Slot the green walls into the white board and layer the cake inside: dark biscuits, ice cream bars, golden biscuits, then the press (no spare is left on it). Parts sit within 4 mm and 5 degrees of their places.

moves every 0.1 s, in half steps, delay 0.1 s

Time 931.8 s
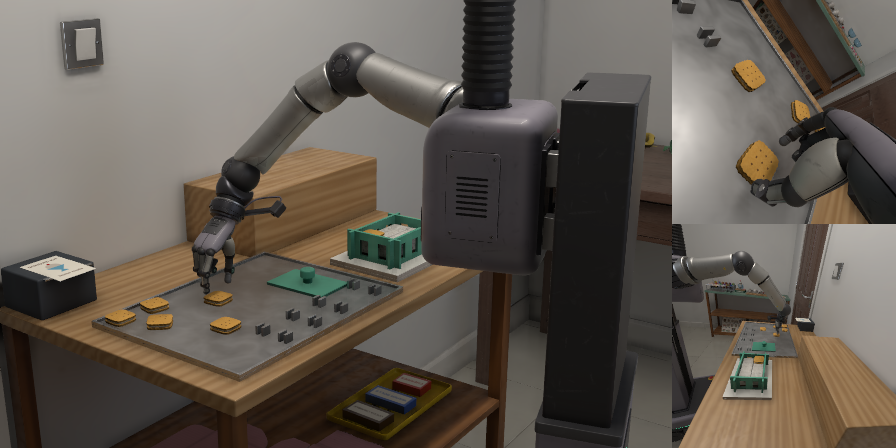C517 R443641632500600500446500416030t513510604i512568605m506536562r492534555e505548634

hold
R501512499t500498500i500502500
R501522499
R503530500
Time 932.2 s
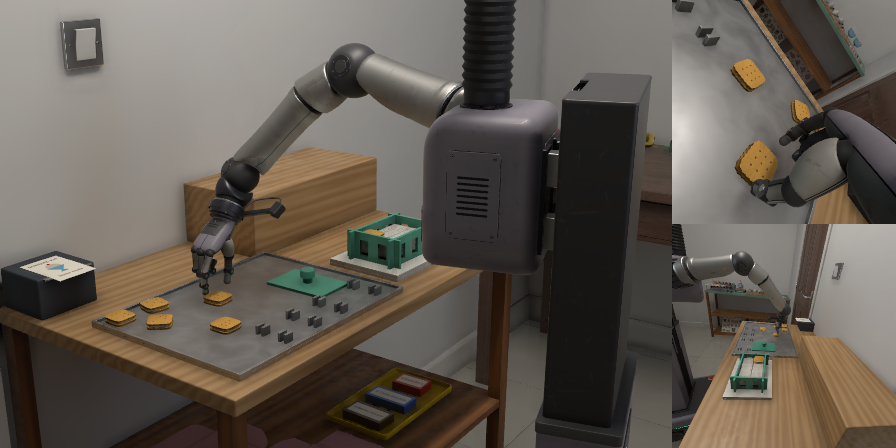C517 R443642632500600500446500416031t513509604i512569605m506536562r492534555e505548634

R501528499
R503518497
hold
hold
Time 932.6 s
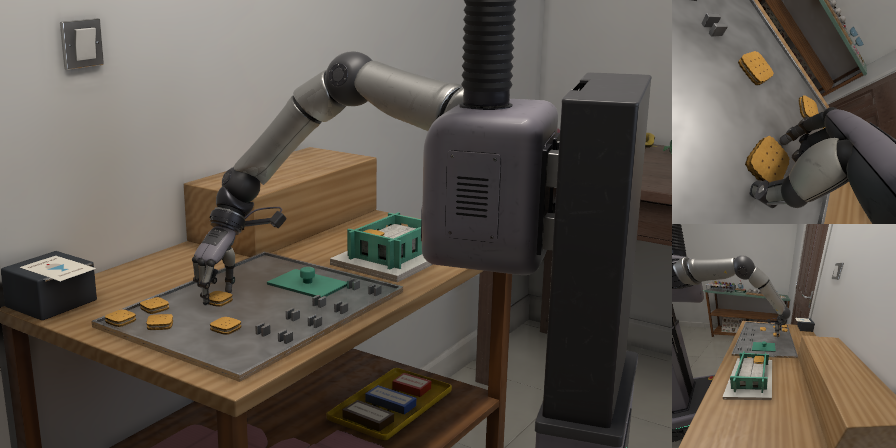C517 R444646632500600500446500416033t513508604i512570605m506536562r492534555e504552635

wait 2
R500500497t500506500i500495500
hold
Ri500495500
R501500499t500504500i500495500
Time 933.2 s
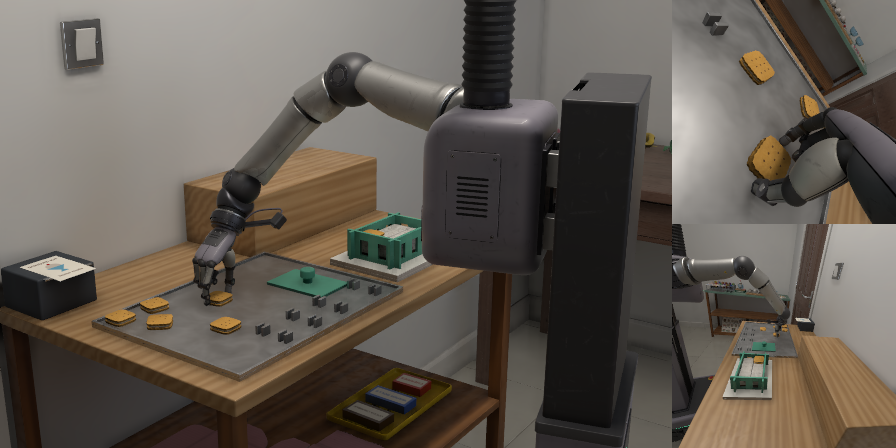C517 R444647632500600500446500416026t513512604i512566605m506536562r492534555e504552635

Rt500499500i500499500
R504498502t500504500i501496500
R521492513t500508499i501492499m500500498r500500498
R542484529501502501500t501512498i502489498m500500497
R568474551i501489498r500500498
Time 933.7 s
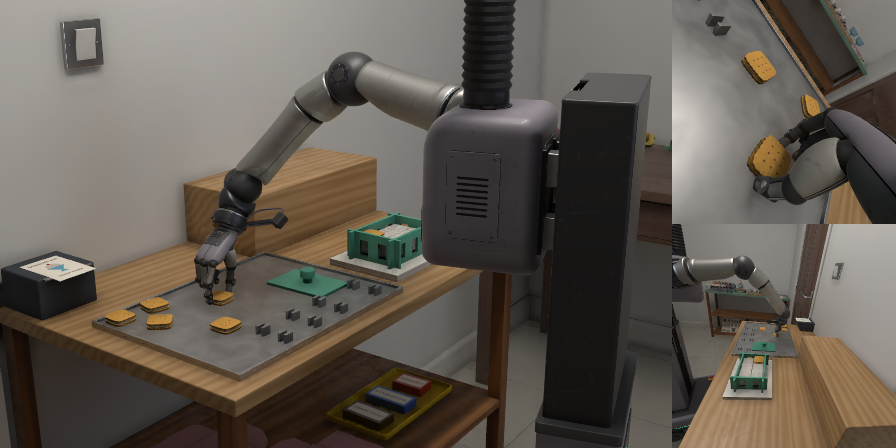C517 R445646633500600500446500416024t513514604i513564605m506536561r492534554e505552635

R589468567500504500500t501512498i501488498m500500497r500500498
R603464576500504500500m500500497r500500498
R610462580500504500500r500500498e578454541
R611462582500504500500m500500497r500500498
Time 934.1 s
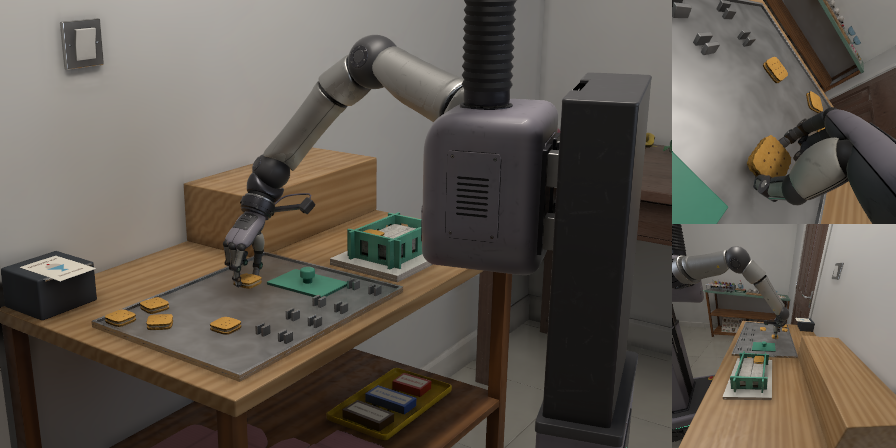C517 R458642644499600500444500417023t513514604i513564605m506536557r492534552e514546642

R611460582
R611462582499504499500m500500497r500500498
R613462580499504499500
R611462582
